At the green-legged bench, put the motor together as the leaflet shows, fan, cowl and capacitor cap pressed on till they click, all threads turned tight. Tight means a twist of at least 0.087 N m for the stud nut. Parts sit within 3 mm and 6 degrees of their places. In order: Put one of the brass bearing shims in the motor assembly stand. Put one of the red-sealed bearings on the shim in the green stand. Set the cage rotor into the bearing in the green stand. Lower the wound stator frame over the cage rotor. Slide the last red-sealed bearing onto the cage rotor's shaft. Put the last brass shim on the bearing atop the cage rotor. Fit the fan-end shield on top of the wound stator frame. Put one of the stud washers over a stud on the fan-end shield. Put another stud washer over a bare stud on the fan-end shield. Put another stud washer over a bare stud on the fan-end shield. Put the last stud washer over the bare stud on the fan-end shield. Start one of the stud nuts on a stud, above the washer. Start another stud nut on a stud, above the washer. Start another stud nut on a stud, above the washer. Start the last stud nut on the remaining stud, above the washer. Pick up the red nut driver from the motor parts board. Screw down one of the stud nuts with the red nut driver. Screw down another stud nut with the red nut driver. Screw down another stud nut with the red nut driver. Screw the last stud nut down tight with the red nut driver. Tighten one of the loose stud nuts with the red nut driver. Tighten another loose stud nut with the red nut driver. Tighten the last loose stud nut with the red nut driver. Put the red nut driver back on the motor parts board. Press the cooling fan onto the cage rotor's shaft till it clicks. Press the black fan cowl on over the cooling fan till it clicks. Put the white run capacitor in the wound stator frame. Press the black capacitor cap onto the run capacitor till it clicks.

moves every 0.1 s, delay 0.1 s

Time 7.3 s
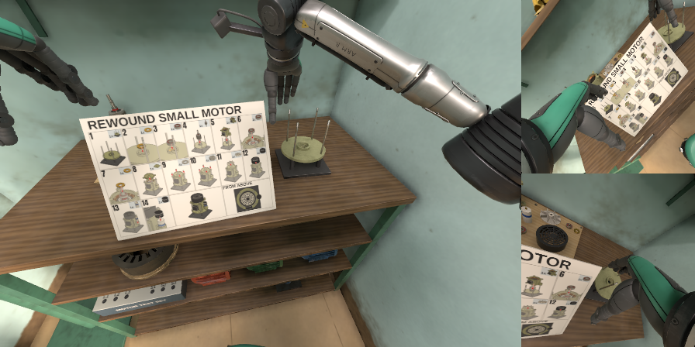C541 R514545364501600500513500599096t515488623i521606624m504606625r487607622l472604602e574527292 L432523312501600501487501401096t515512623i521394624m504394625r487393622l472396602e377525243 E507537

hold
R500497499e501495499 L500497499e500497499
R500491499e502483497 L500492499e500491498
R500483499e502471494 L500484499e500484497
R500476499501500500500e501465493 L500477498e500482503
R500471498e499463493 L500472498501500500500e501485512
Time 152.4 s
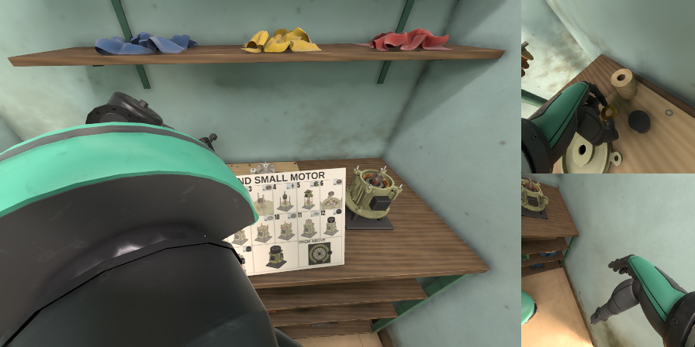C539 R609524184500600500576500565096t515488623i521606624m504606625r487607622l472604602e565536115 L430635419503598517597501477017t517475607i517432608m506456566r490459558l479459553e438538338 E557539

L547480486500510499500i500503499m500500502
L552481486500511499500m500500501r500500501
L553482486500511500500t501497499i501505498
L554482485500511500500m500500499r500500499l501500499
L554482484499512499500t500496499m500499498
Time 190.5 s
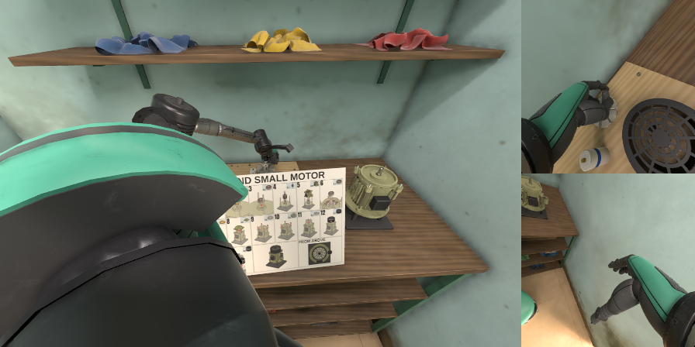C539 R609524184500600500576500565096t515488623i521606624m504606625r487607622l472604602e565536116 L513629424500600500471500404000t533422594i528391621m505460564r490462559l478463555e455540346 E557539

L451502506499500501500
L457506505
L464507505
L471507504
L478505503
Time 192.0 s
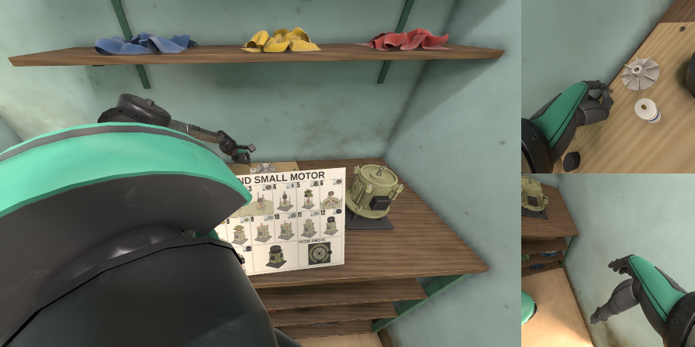C539 R609524184500600500576500565096t515488623i521606624m504606625r487607622l472604602e565536116 L480632428499600499471499404000t533422594i528390621m505460564r490462559l478463555e442539341 E557539

L501513506
L500511504
L500508501
L500504500
hold
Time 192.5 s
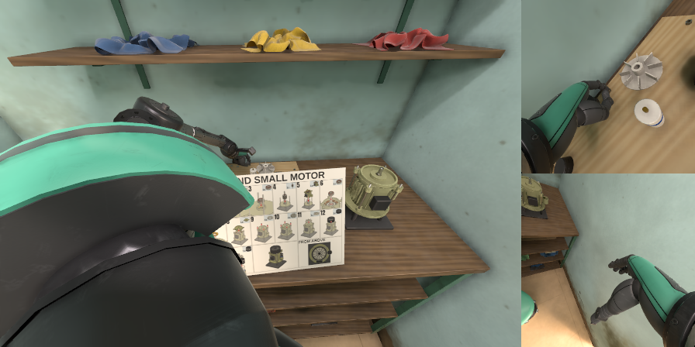C539 R609524184500600500576500565096t515488623i521606624m504606625r487607622l472604602e565536115 L481637430500600499472499404000t533422594i528390621m505460564r490462559l478463555e447541343 E557539

hold
L500501500
Li500501501
hold
L500501500
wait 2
L500502500
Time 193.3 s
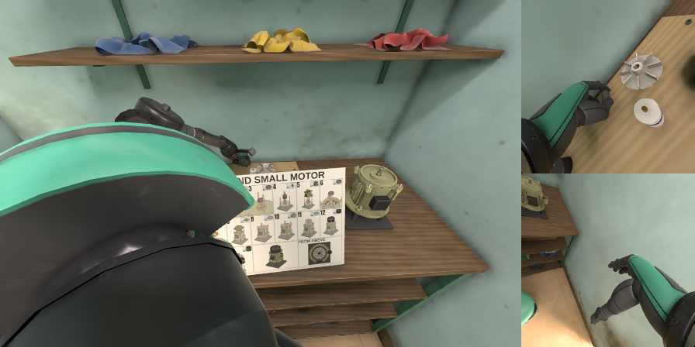C539 R609524184500600500576500565096t515488623i521606624m504606625r487607622l472604602e565536116 L481637431500600500472500404000t533422594i529390622m505460564r490462559l478463555e447541343 E557539

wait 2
L500501497i501500500
L499502493
L498502489
L497502486
L497502484
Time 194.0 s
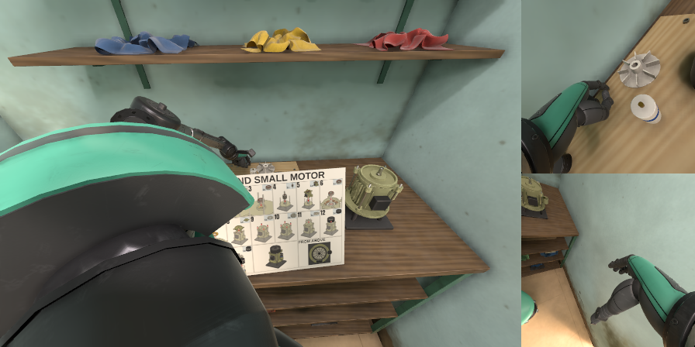C539 R609524184500600500576500565096t515488623i521606624m504606625r487607622l472604602e565536116 L480638428500600500472500404000t533422594i530387620m505460564r490462559l478463555e445540342 E557539

L497502484i499504501
L497502485i499503501
L498501485i499501500
L498502486
L498502487
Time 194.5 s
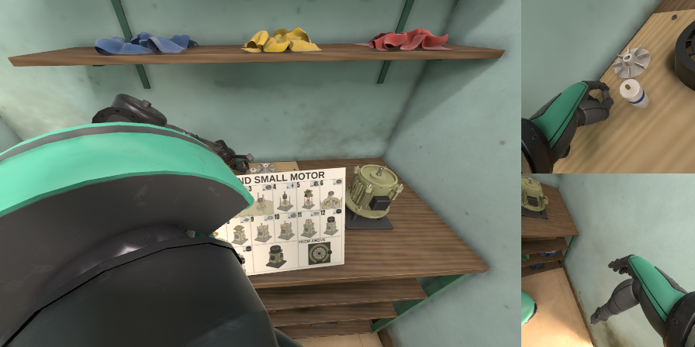C539 R609524184500600500576500565096t515488623i521606624m504606625r487607622l472604602e565536116 L479638421500600500472500404000t533422594i529390621m505460564r490462559l478463555e439538339 E557539

L498502489
L498502492
L499502496
Li499503502
hold
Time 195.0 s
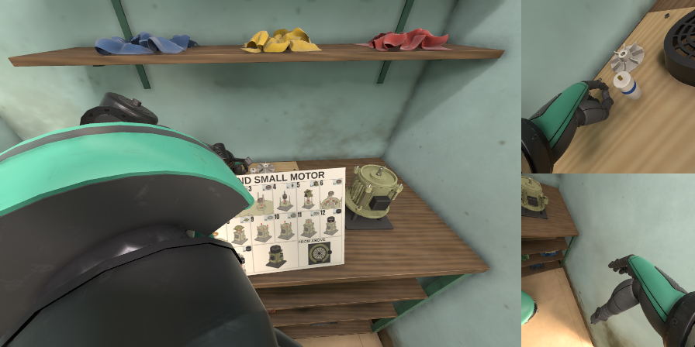C539 R609524184500600500576500565096t515488623i521606624m504606625r487607622l472604602e565536116 L478639417500600500472500404000t533422594i529388620m505460564r490462559l478463555e436537338 E557539

Li500505502
hold
L500501501i500506502
L501499504500501501500
L501498508i500506502
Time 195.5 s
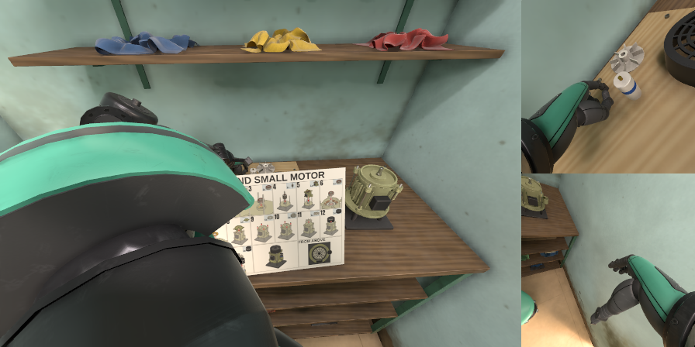C539 R609524184500600500576500565096t515488623i521606624m504606625r487607622l472604602e565536116 L478639417500600500472500404000t533422594i529389621m505460564r490462559l478463555e436537338 E557539

L501498512
L501499514
L501500514i499499500
L502500512
L501500509i499497499
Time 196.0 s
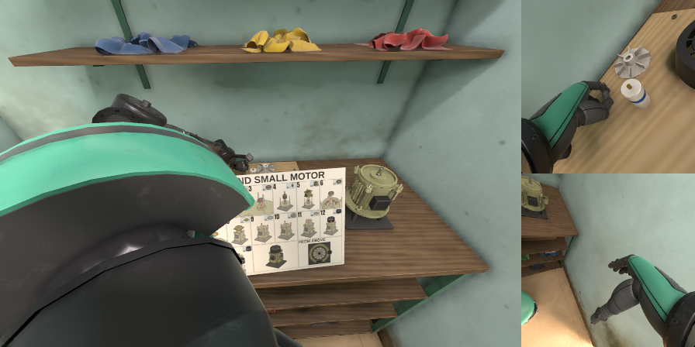C539 R609524184500600500576500565096t515488623i521606624m504606625r487607622l472604602e565536116 L478638423500600500471500404000t533422594i529395623m505460564r490462559l478463555e440539340 E557539

L501500507
L500501505i500497499
L500501505i500497499
L500500504i501497499
L500500504
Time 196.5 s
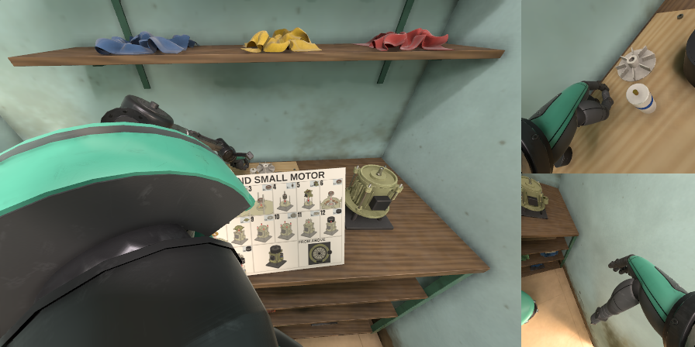C539 R609524184500600500576500565096t515488623i521606624m504606625r487607622l472604602e565536116 L479638425500600500471500404000t533422594i528391622m505460564r490462559l478463555e443540341 E557539

L500499504
L500499504
L500498503
L500497502i500501500
L500495501
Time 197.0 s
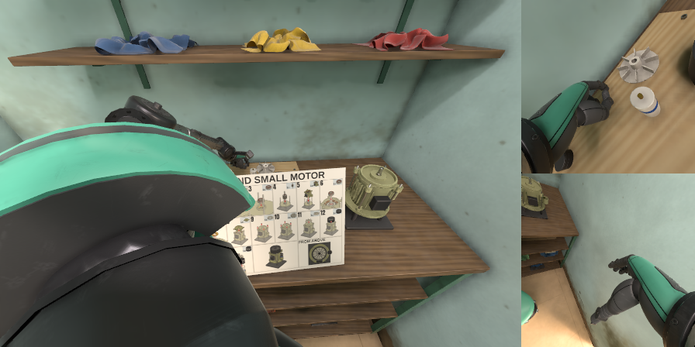C539 R609524184500600500576500565096t515488623i521606624m504606625r487607622l472604602e565536116 L479638427499600500471500404000t533422594i529389621m505460564r490462559l478463555e444540342 E557539

L500493500
L500492499
L500490498
L500490498
L500492498
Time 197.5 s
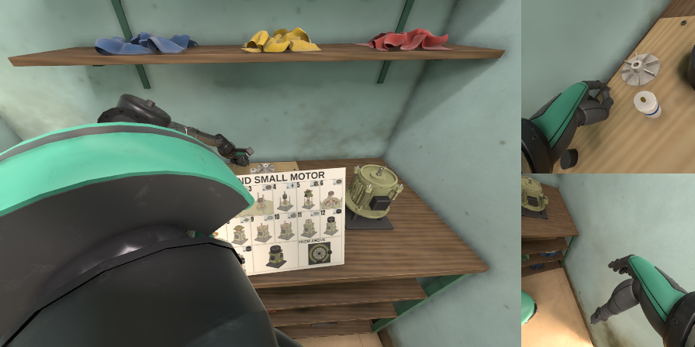C539 R609524184500600500576500565096t515488623i521606624m504606625r487607622l472604602e565536116 L479634427500600500471500404000t533422594i529390621m505460564r490462559l478463555e442539341 E557539

hold
hold
hold
L500494500
L498489500500499500500
L494487498500494500500
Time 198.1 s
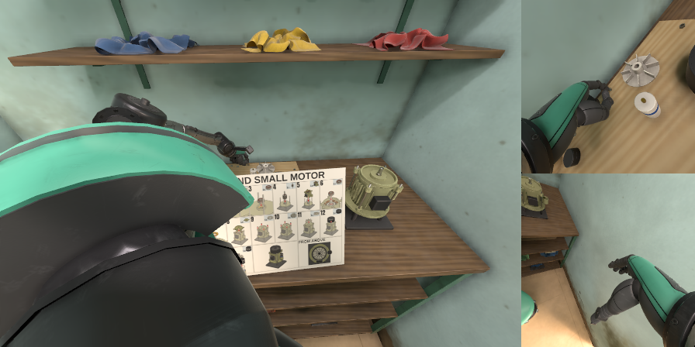C539 R609524184500600500576500565096t515488623i521606624m504606625r487607622l472604602e565536115 L479632427499600500471500404000t533422594i529390621m505460564r490462559l478463555e440538340 E557539

L490490496500489500500
L488498496500485500500
L488505496500484500500
L489508497499485500500
L491507498500487500500
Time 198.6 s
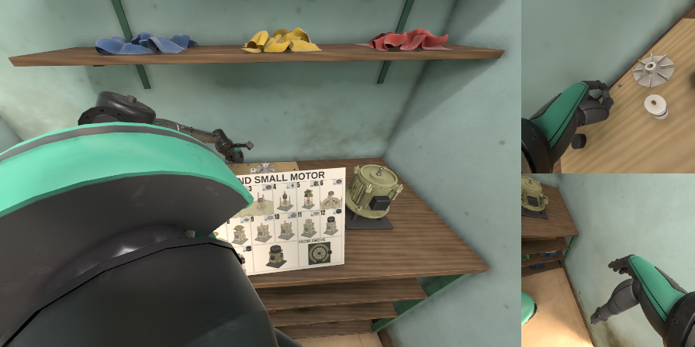C539 R609524184500600500576500565096t515488623i521606624m504606625r487607622l472604602e565536116 L474629425500600500489500401000t533422594i529390621m505460564r490462559l478463555e436536338 E557539

L494505498500490500500
L496503498500493500500
L498502499
hold
hold
